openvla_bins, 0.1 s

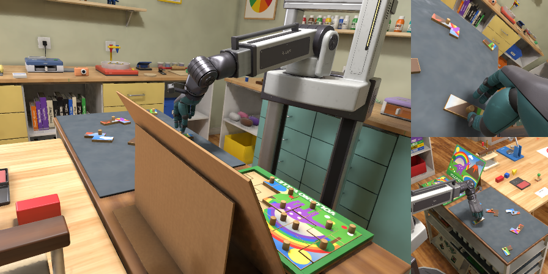R -84 -36 976, -9 94 34, -39 -35 85, 24, tips 15 28 122, 23 67 123, 6 67 123, -9 31 78, -18 32 70. Base. Camera 360, 9 -94 -34

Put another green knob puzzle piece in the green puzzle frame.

128 132 129 128 128 128 66 128 128 128 128 128 128 128 128 128 128 128 128 128 128 128 128 128 128
